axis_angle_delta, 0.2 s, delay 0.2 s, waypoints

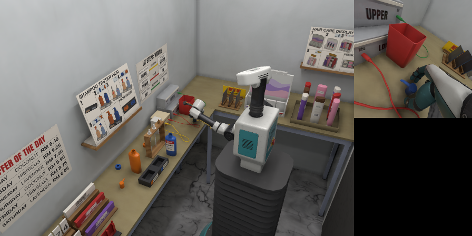R 560 -415 29, 19 5 -98, 27 -96 0, 49, tips 15 15 125, 24 79 126, 6 79 125, -10 40 65, -22 39 59. Base. Camera -293 1160 1264, 45 -69 -57, -85 -52 -4

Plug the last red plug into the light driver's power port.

position: 0.0 0.0 0.1; rotation: 0.02 0.06 -1.00 0.4; gripper: 3.8; thumb: 0.0 0.5 0.0; index: 0.0 -0.8 0.0; middle: 0.0 -0.7 0.0; ring: 0.0 0.0 0.1; little: 0.0 0.0 0.0
base: 0.0 0.0 0.0
